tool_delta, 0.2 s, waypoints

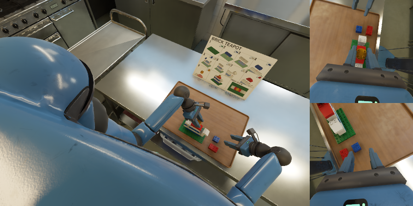R 415 764 198, -37 79 49, 80 0 60, 46. L 242 712 281, 53 78 -34, -55 0 -84, 30. Base. Camera 1696, 0 87 49, 100 0 0

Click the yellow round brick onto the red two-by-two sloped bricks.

R501500500500500499500 L497500504500500500470 B500500500
